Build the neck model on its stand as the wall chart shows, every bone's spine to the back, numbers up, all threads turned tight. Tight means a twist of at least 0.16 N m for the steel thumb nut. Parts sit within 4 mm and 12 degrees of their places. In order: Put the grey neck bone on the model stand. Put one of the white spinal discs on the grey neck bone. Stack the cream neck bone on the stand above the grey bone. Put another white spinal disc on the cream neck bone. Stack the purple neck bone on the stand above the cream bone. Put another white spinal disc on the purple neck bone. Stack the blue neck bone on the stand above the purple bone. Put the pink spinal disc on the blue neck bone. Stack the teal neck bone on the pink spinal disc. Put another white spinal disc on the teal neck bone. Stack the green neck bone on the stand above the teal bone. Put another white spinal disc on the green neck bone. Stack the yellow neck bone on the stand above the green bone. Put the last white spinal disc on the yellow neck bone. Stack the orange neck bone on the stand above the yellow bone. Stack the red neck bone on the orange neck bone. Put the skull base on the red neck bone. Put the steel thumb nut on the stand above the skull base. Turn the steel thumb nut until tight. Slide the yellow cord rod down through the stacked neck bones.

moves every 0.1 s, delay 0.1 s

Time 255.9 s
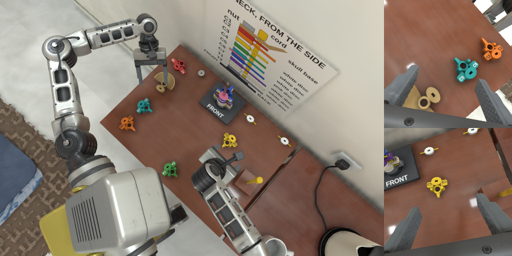C577 R532733279537586535569500427080e544675196 L462751354498576435400500503083e398700360

R517500450496499503500 L487511481501517500500
R522501452497498503500 L487511481501517500500
R526502454497498503500 L486512482501518500500
R530503457497498502500 L487513483501518500500
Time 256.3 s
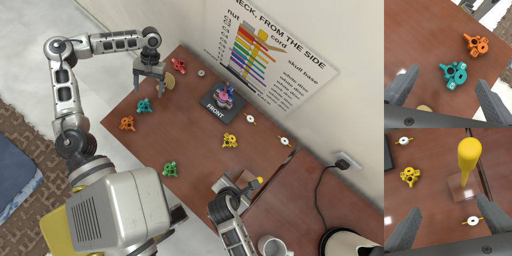C577 R541733258532589533571500429080e542681170 L456757346482577439405500530083e398701360

R532503460498498501500e483515452 L488513485501516500500e503498501
R534503461499498501500 L490513488501514500500
R535502462 L492512491501512499500
R535503463499498500500 L495512494501510499500
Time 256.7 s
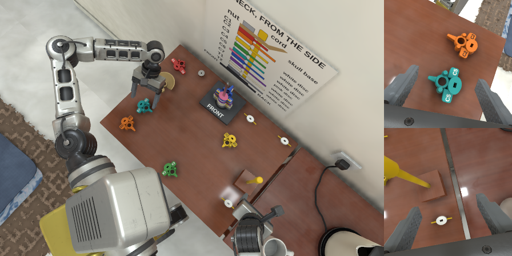C577 R554734243530590532573501431080e536686155 L452762340470578445412500548083e399700361

R534503466 L497510498501508500500
R531503470499499500500
R526502475500499500500 L500501500500501500500
R521501480
